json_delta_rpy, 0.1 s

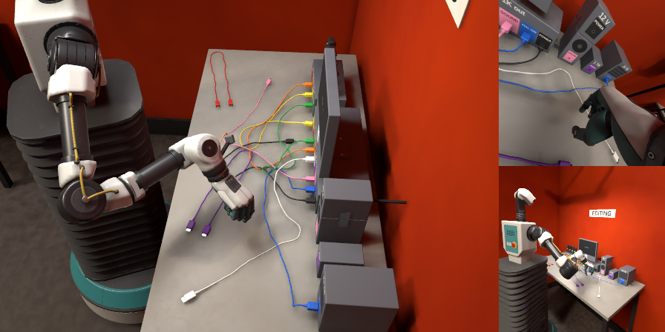R 332 -464 79, -10 -8 -99, 66 -75 -1, 17, tips 14 24 124, 15 70 125, 6 43 74, -10 40 66, -21 39 60. Base. Camera 132 -1192 1089, 21 65 -73, 95 -31 0

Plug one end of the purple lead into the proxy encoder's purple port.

{"arm": {"position": {"x": -14.1, "y": 9.8, "z": -0.2}, "rotation": {"roll": -1.0, "pitch": 1.1, "yaw": 2.8}}}
